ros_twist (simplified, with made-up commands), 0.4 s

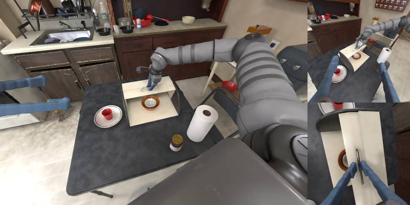R 625 -307 922, 34 8 -94, 92 -23 32, 13. L 432 90 1210, 37 -81 -45, -92 -39 -5, 124. Camera 89 -38 1426, 59 -33 -74, -49 -87 0

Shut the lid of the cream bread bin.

right_twist: {linear: {x: -0.185, y: 0.045, z: -0.106}, angular: {x: -0.04, y: -0.02, z: -0.03}}
right_gripper: {position: 0.012}
left_twist: {linear: {x: 0.000, y: 0.000, z: 0.000}, angular: {x: 0.00, y: 0.00, z: 0.00}}
left_gripper: {position: 0.124}
